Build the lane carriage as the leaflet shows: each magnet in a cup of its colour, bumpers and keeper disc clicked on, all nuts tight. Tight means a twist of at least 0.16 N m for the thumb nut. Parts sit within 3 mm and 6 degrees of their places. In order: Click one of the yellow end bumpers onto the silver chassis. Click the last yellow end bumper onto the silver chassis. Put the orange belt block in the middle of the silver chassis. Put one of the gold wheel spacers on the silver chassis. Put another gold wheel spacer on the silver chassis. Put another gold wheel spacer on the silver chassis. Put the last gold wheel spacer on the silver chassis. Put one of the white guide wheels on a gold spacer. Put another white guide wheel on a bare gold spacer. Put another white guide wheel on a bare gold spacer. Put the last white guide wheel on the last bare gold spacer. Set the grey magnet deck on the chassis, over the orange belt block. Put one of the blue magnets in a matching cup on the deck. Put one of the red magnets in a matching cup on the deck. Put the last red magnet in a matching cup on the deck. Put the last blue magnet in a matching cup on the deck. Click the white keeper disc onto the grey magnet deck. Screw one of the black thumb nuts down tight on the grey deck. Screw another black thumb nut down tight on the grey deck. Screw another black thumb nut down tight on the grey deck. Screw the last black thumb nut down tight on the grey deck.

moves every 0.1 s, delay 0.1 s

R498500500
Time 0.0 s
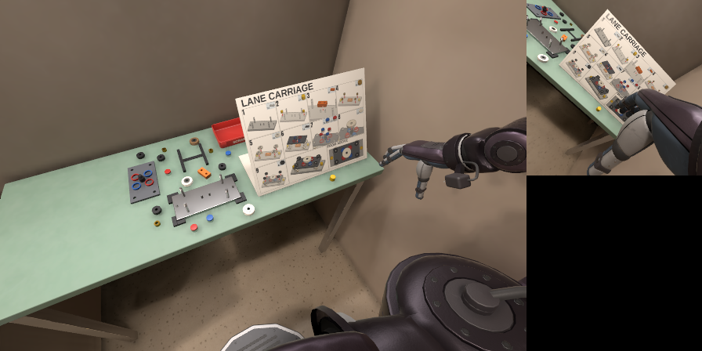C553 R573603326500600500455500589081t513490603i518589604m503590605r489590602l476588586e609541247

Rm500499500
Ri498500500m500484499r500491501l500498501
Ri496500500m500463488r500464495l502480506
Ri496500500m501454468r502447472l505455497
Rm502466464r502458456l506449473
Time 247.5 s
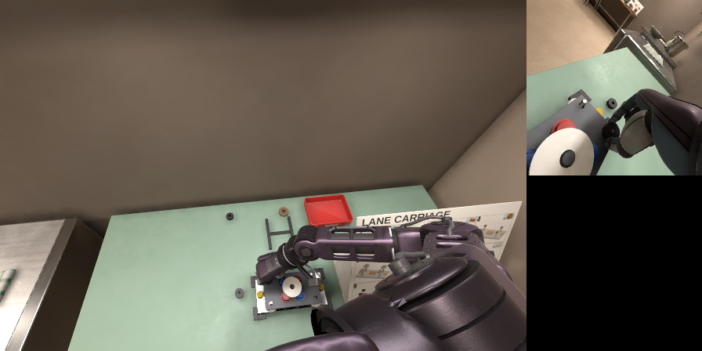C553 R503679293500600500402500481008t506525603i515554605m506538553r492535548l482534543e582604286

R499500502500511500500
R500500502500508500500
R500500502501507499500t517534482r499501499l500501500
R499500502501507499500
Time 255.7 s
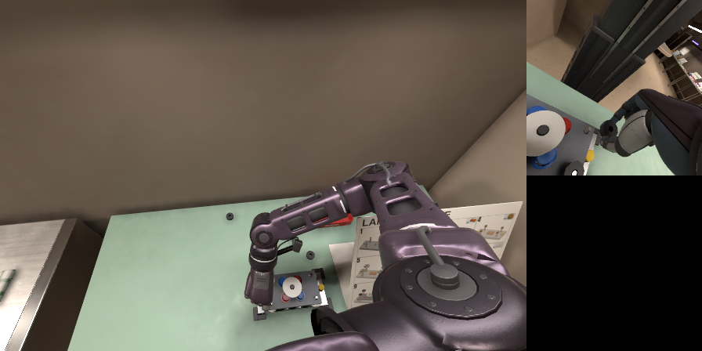C553 R501668280499600500493500400011t513523604i513556605m506537553r492534548l482534543e557594312

R506511496500480500500
R504512497500480500500
R503512498500482500500
R501508499500489499500
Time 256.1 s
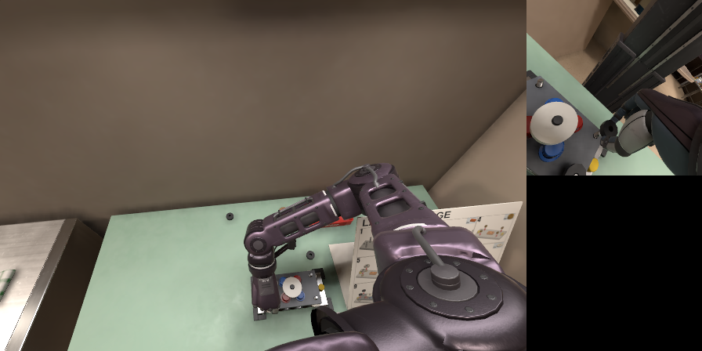C553 R504672279500600500521500402011t513523604i513556605m506537553r492534548l482534543e552596313

hold
hold
R499500499501500500500
hold
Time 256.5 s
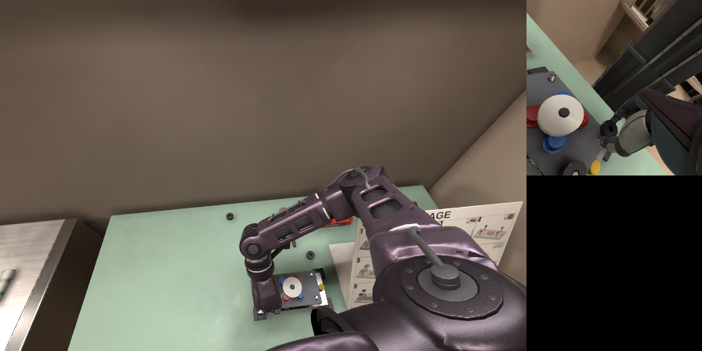C553 R504674278500600500530499405011t513523604i513556605m506537553r492534548l482534543e549598313

hold
hold
R498501499
R498503499500504500500
R498504499500510500500
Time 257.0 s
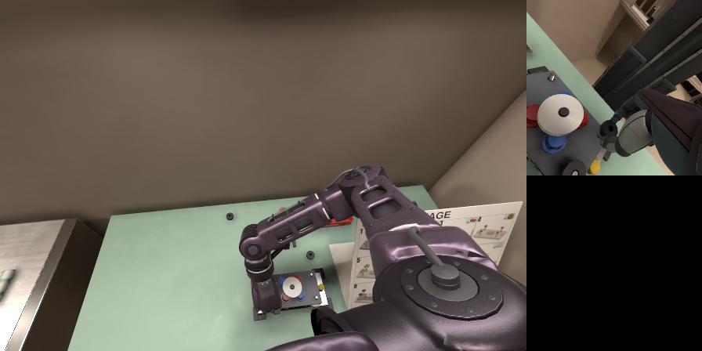C553 R504674278500600500530500405011t513523604i513556605m506537553r492534548l482534543e549598313

R499505499500515500500
R500505499500516500500e511499497
R500505499500516500500
R499505500500517500500
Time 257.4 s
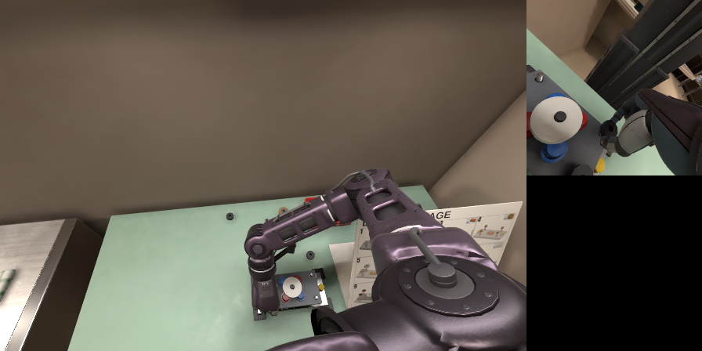C553 R504676278500600500513500401011t513523604i513556605m506537553r492534548l482534543e552598311

R499504499500513500500
R499502499500507501500
hold
R499501499500500500500
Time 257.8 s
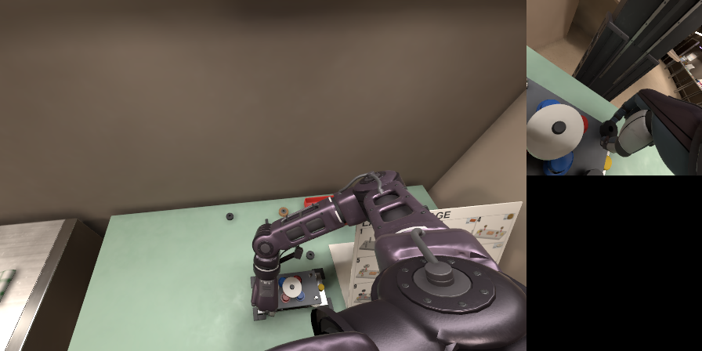C553 R504678278500600500495500400011t512523604i513556605m506537553r492534548l482534543e556598310

hold
Rt502509498i501491498m500501500r500501499l500501500
R495501500t500503499i500497499m500501500r500501500
R491501501t500499500i500501500m500499500r500499500l500499500
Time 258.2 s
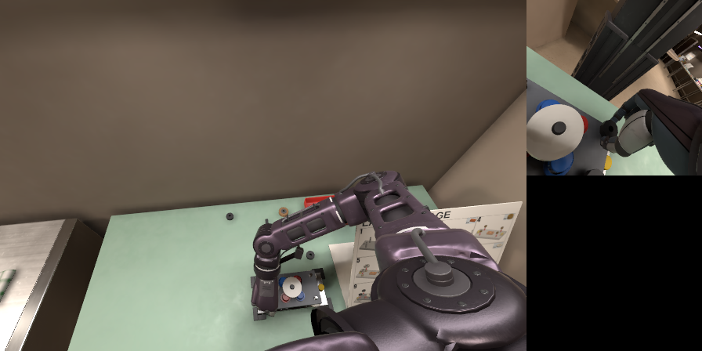C553 R504678278500600500495500400011t512523604i513556605m506537553r492534548l482534543e556598310

R489501498t499497500i500503500m500499500r500499500l500499500
R493501494
R510500494m500500502r500500501l500500501
R525500497t500499500m500500505l500500503
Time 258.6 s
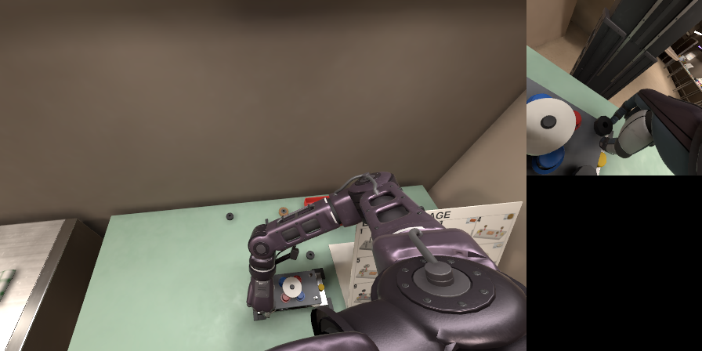C553 R501678277500600500496500400015t512520604i513558605m506537553r492534548l481534543e555599309

R523500504m500500505r500501504
R509500510t504502500m500500504
R486499510t501501500m500500503r500500503l501500501
R473500505m499500503r500500502l501500501
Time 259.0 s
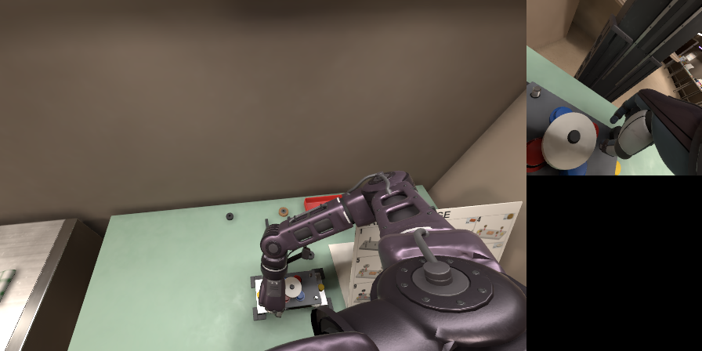C553 R507678280500600500496500400016t513519605i513559605m506537559r492535552l481534546e557598310

R475500495i499500500l500500501
R489500489i499496499r500500502l500500501
R511499488m500500501l500500501
R526499494i500499500l500500501
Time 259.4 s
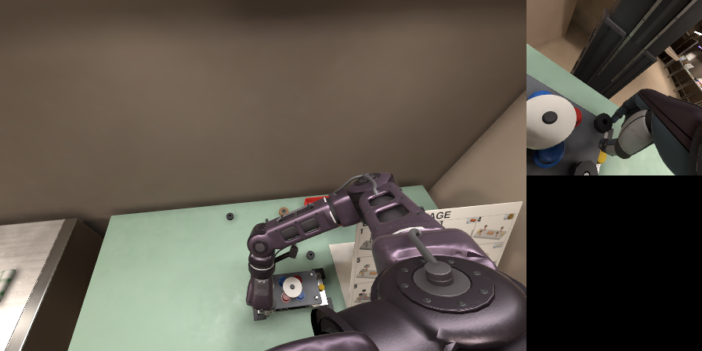C553 R501678277500600500496500400016t513519605i513560605m505536561r492534554l482534548e556600309

R523500504r500500501l500500501
R509500511l500500501
R486500511e488499506
R472500505l501499501
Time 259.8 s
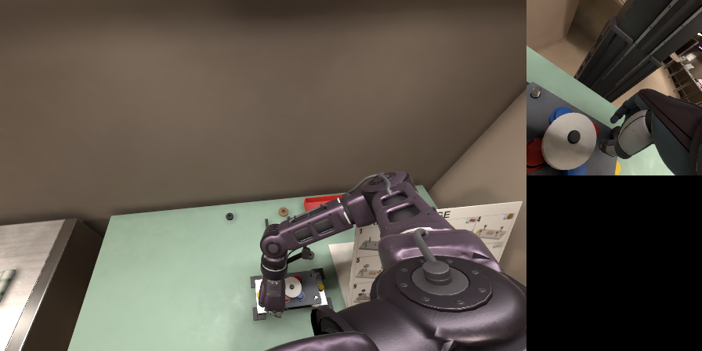C553 R508678279500600500496500400016t512519605i513559605m505536562r492534555l482534549e559598309

R475500495
R489500489
R512500488
R527499494
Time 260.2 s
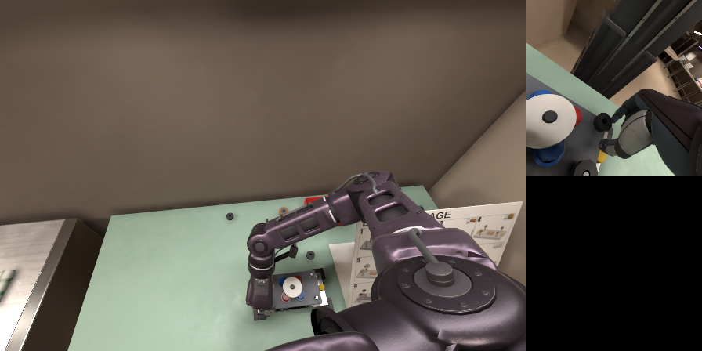C553 R501678278500600500496500400016t512519605i513560605m505536562r492534555l482533550e556599310

R523499503
R508500510t503502500
R486500511
R472500505
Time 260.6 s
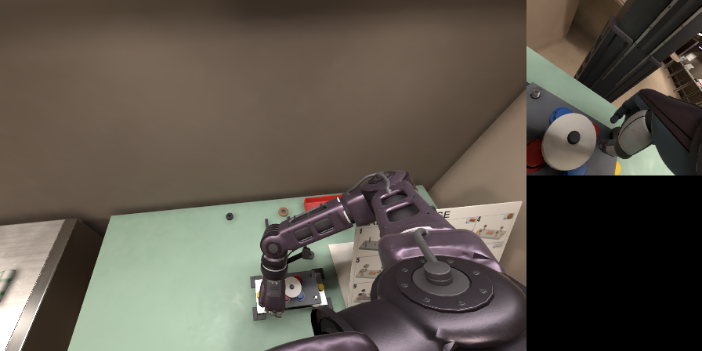C553 R507678280500600500496500400016t513519605i513560605m505536562r492534555l482533550e557598310

R475500495
R489500489
R512500488
R526500494
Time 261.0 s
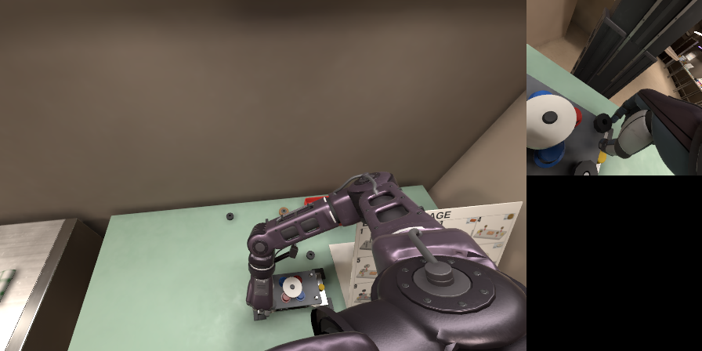C553 R501678278500600500496500400016t513519605i513560605m505536562r492534555l482533550e554600310

R522500504
R508500511
R486499511e488499506
R472500505e477504507
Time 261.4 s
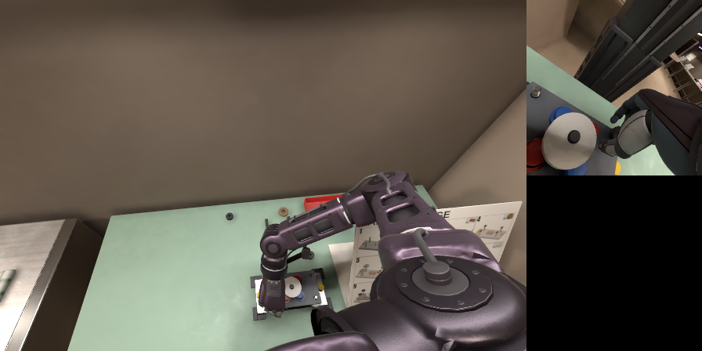C553 R507678280500600500496500400016t513519605i513560605m505536562r492534555l482533550e557598310

R476500495
R489500489
R512499488
R526499494
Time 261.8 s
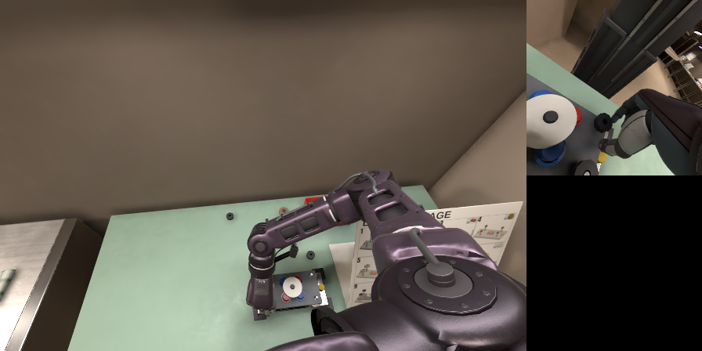C553 R501678278500600500496500400016t513519605i513560605m505536562r492534555l482533550e555599310

R522500504
R507500511
R486500510
R473500505
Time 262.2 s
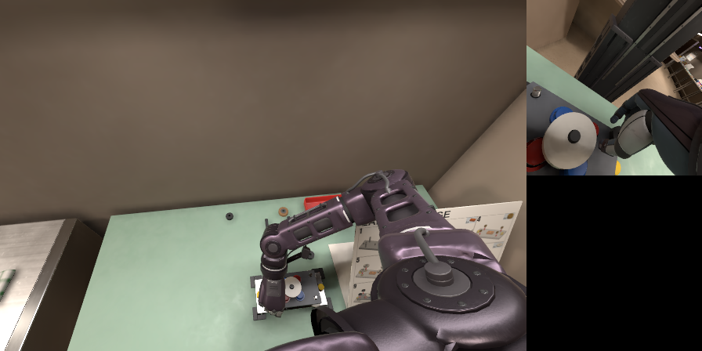C553 R507678279500600500496500400016t513519605i513560605m505536562r492534555l482533550e559597310

R476500495
R489500489
R511500488
R526499494
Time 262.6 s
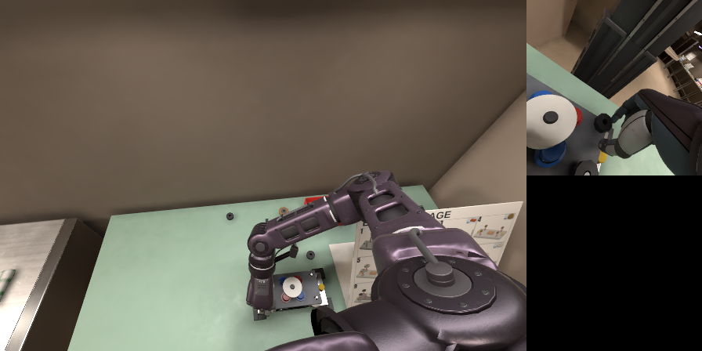C553 R501678278500600500496500400017t513519605i513560605m505536562r492534555l482533550e554599310

R522499504
R508500511
R486500511
R473500504
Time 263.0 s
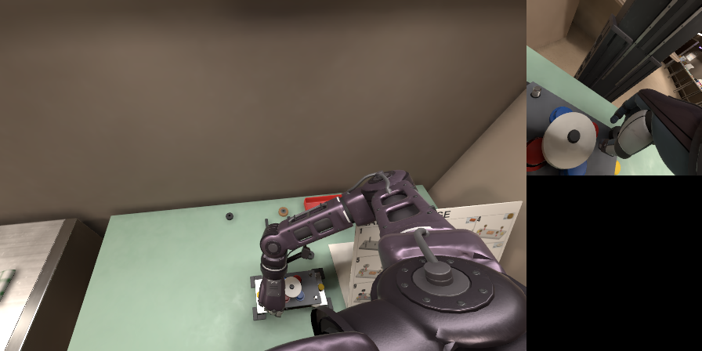C553 R507678280500600500496500400016t513519605i513560605m505536562r492534555l482533550e558598310

R475500494e481504504
R489500489
R511500489
R526500494
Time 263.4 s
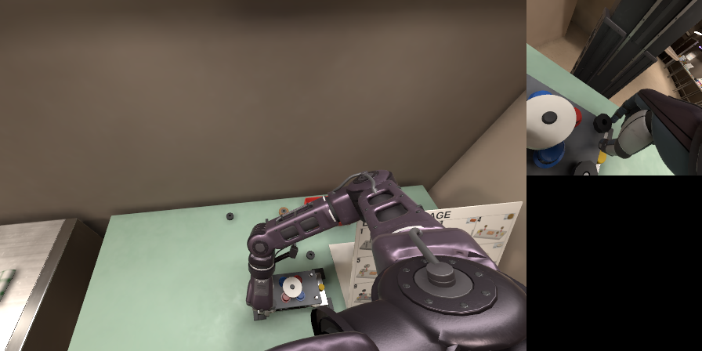C553 R501678278500600500496500400016t513519605i513560605m505536562r492534555l482533550e554599310

R522499504
R508499511
R486500511
R472500505
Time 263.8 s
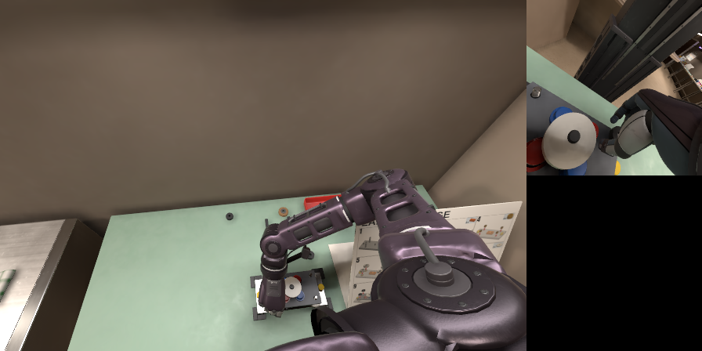C553 R508678279500600500496500400017t513519605i513560605m505536562r492534555l482533550e559597310

R475500495
R490500489
R512500488
R526499494
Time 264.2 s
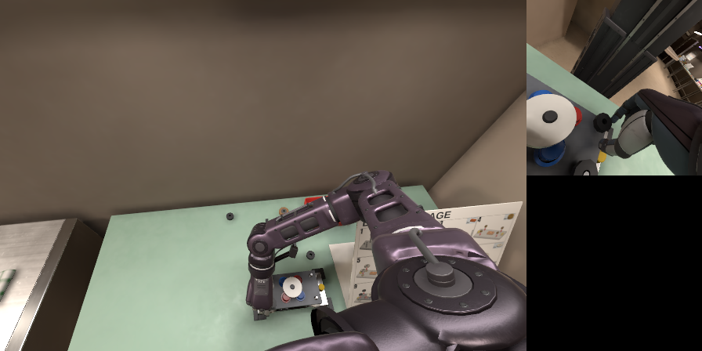C553 R502678278500600500496500400016t513519605i513560605m505536562r492534555l482533550e555599310

R522499504
R508500511
R486500510
R472500504
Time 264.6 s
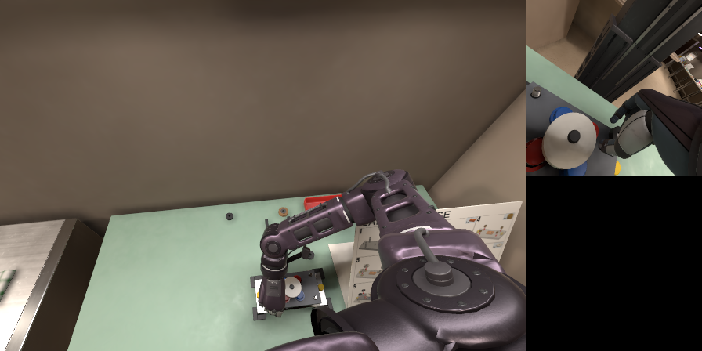C553 R507678280500600500496500400016t513519605i513560605m505536562r492534555l482533550e557597310

R476500495
R490500489
R512500488e510496499
R526500494
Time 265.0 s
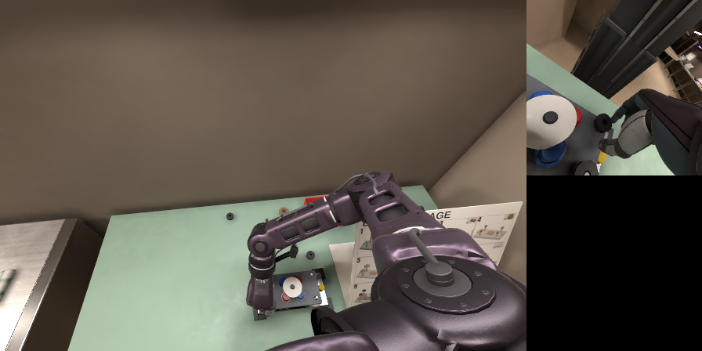C553 R501678278500600500496500400016t513519605i513560605m505536562r492534555l482533550e554599310

R522499504
R510500510
R500499510
R498500505
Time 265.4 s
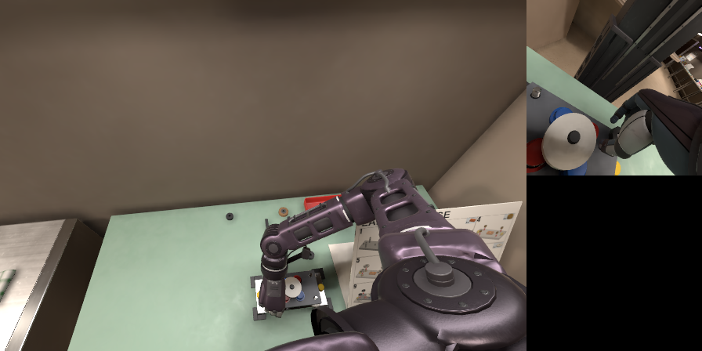C553 R508678280500600500496500400016t513519605i513560605m505536562r492534555l482533550e559597310

hold
hold
hold
hold
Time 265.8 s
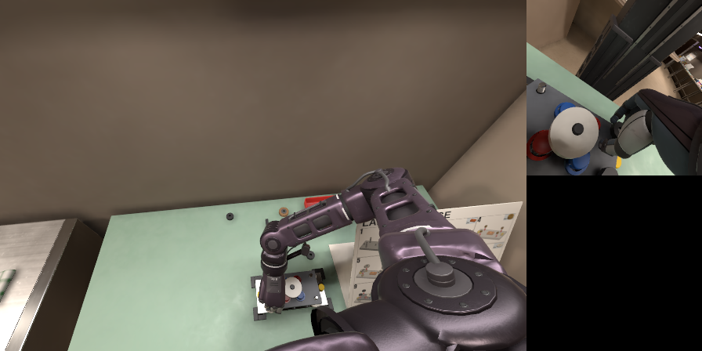C553 R508678281500600500496500400016t513519605i513560605m505536562r492534555l482533550e559596310

R485500500
R473500499
R474499494
R488500489
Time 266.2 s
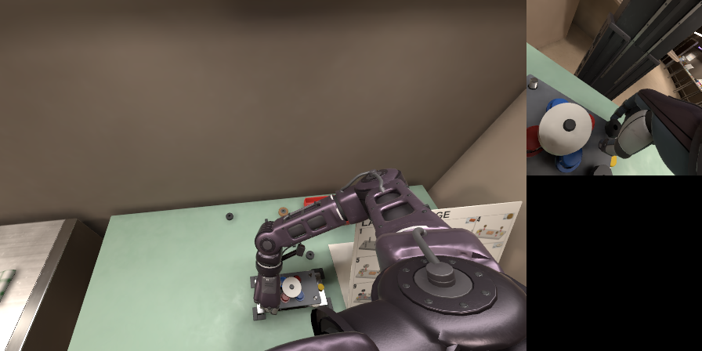C553 R502678280500600500496500400018t513519605i513562606m505536562r492534555l482533550e553599311

R511500489
R526500495
R523499504
R508500510
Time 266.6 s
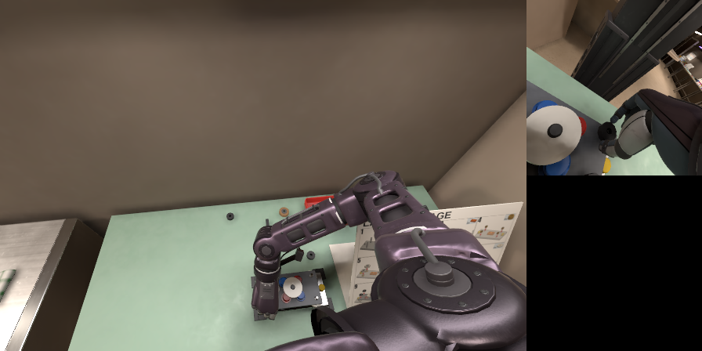C553 R506678277500600500496500400018t512517605i513560605m505536562r492534555l482533550e558598310

R486500510
R472500505
R476499495
R489500489
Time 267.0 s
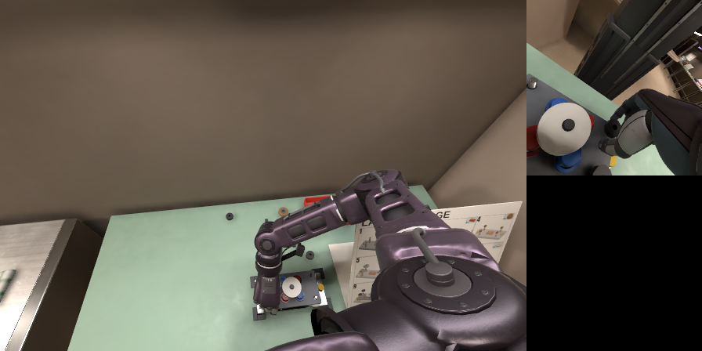C553 R502678280500600500496500400018t513519605i513562606m505536562r492534555l482533550e553599311

R512500488
R526500495
R522499504e517490500
R508500510
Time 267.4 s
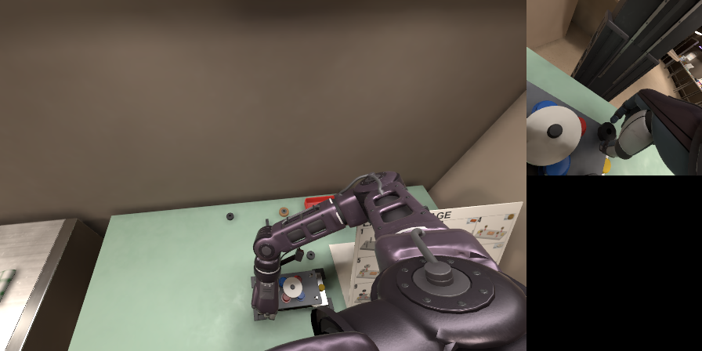C553 R507678277500600500496500400018t512518605i513560605m505536562r492534555l482533550e559597309

R486500510
R473500505
R475499495
R489500489
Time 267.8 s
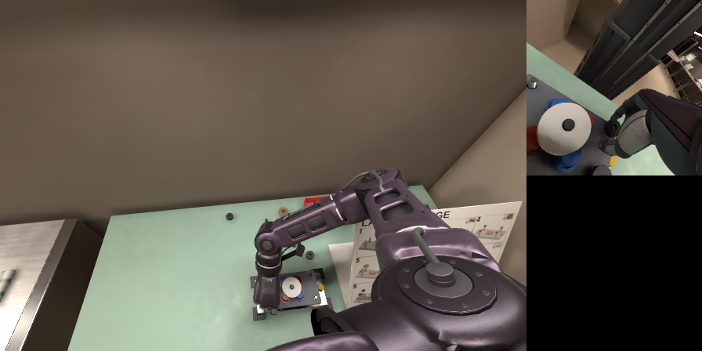C553 R502678280500600500496500400018t513519605i513562606m505536562r492534555l482533550e553599311

R512500488
R526500494
R522499504
R508500511
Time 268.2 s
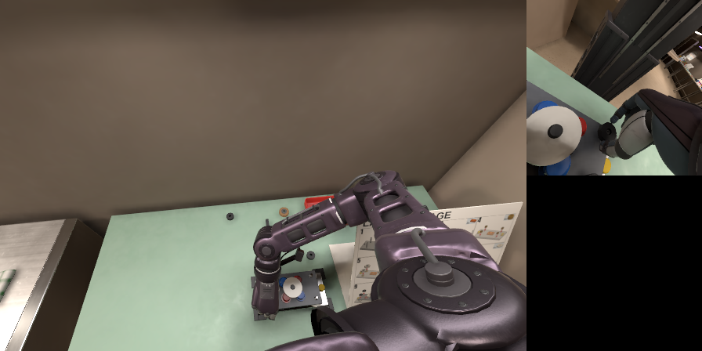C553 R506678277500600500496500400018t511517605i513560605m505536562r492534555l482533550e558598310

R486500511
R472500505
R475499495
R489500489
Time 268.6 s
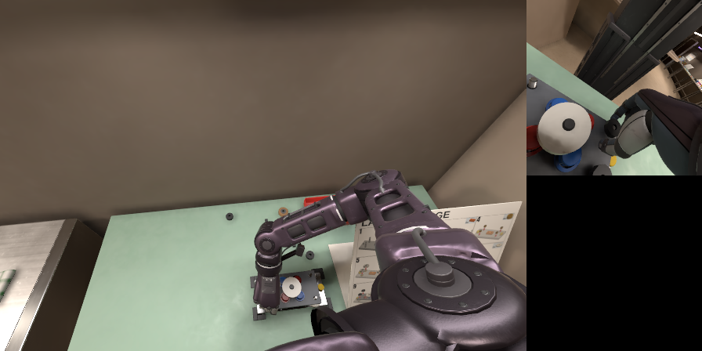C553 R503678280500600499496499400018t513519605i513563606m505536562r492534555l482533550e555598310

R512500488e510497499
R527500494
R522499504
R509500510
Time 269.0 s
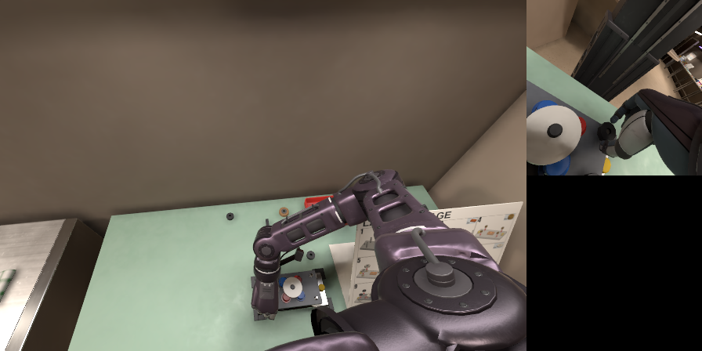C553 R506678277500600500496500400018t511517605i513560605m505536562r492534555l482533550e557598310

R486500511
R472500505
R475499495
R489500489
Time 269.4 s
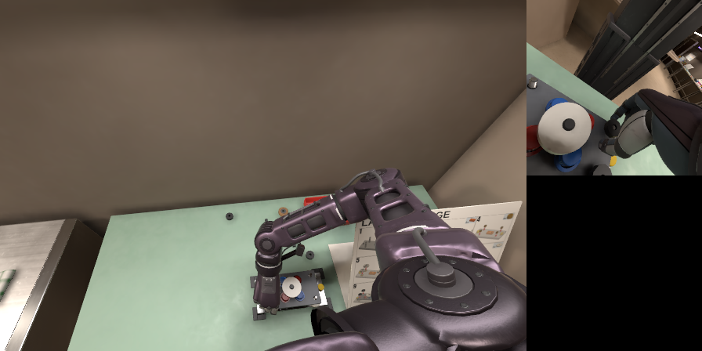C553 R503678280500600499496499400018t513519605i513563606m505536562r492534555l482533550e554598311

R512500488
R526500494
R522500504
R508500511
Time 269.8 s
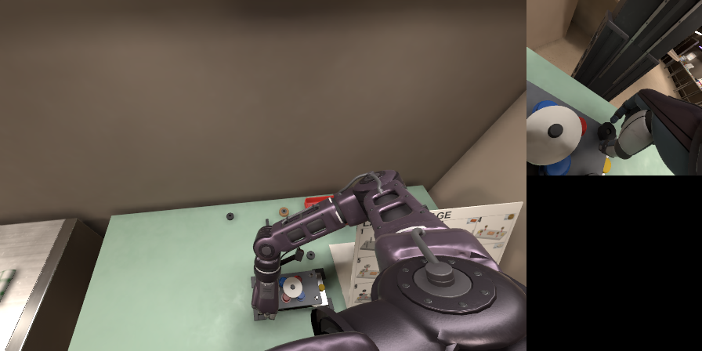C553 R507678277500600500496500400017t512518605i513560605m505536562r492534555l482533550e559597310

R486499510
R472500504
R476500495
R490500489
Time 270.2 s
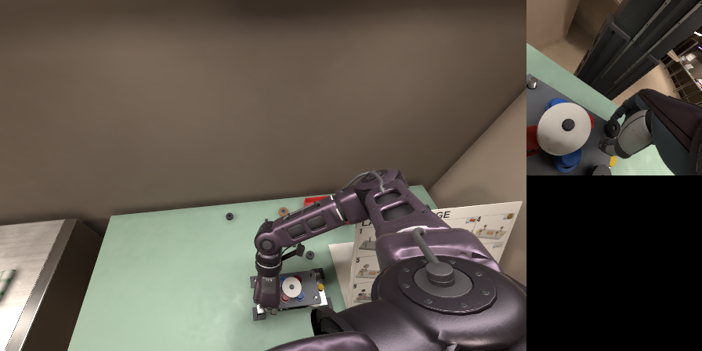C553 R502678280500600500496500400018t513519605i513562606m505536562r492534555l482533550e553599311

R512500488e510496499
R526499494
R522499504
R508500510
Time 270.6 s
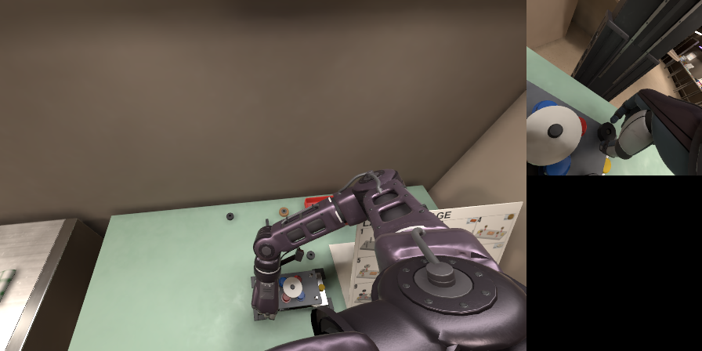C553 R506678277500600500496500400018t511517605i513560605m505536562r492534555l482533550e557597310

R486500511
R472500505
R475500495
R490500489
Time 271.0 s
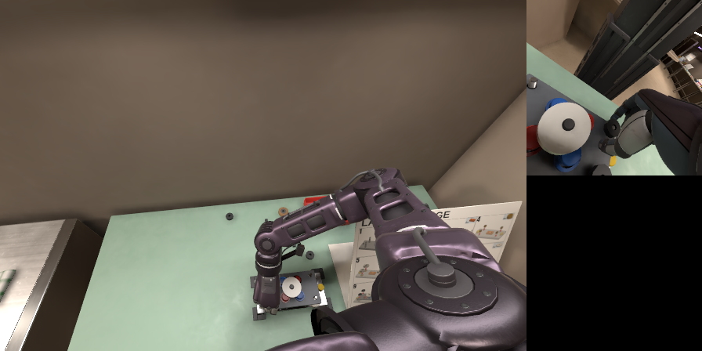C553 R501678280500600500496500400018t513519605i513562606m505536562r492534555l482533550e553598311

R512500488
R526499494
R522499504
R508500511
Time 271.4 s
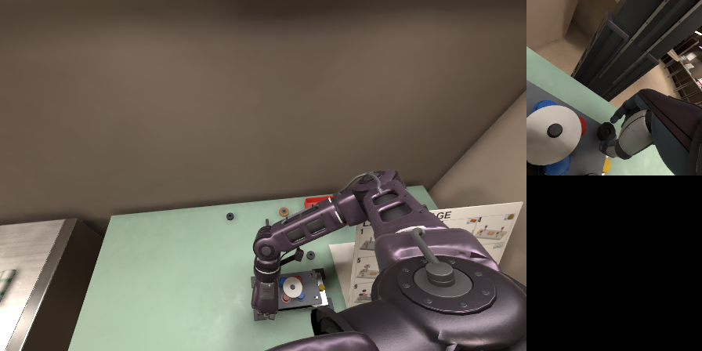C553 R507678277500600500496500400017t512518605i513560605m505536562r492534555l482533550e559597310

R486500510
R473500505
R476500495
R490500489
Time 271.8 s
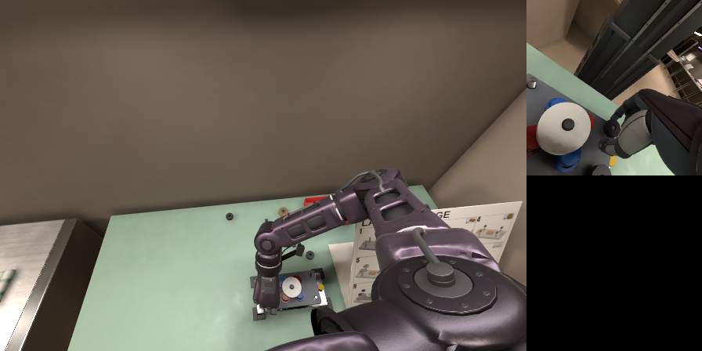C553 R503678280500600499496499400018t513519605i513563606m505536562r492534555l482533550e555598311

R512500488
R526499494e521491498
R522499504
R507500511
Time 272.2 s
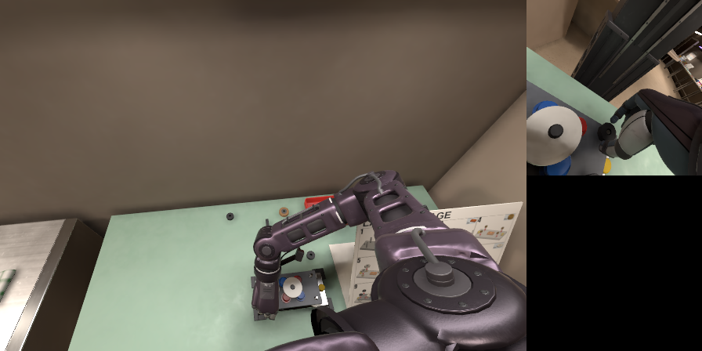C553 R506678277500600500496500400018t512517605i513560605m505536562r492534555l482533550e558598310

R486500511
R472500505
R476500498
R489500495
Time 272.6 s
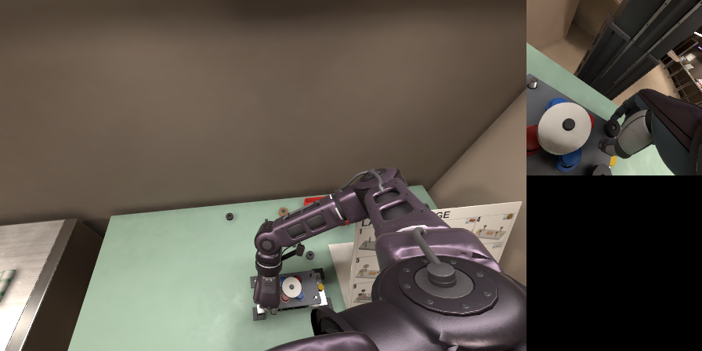C553 R502678280500600500496500400018t513519605i513562606m505536562r492534555l482533550e553598311

R505500495
R513500496
R511500497
hold
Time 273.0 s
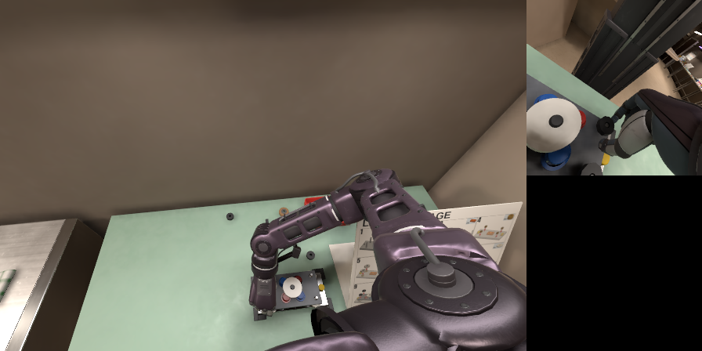C553 R504678279500600500496500400016t513519605i513560605m505536562r492534555l482533550e556598310

hold
hold
R494499500
R490499500
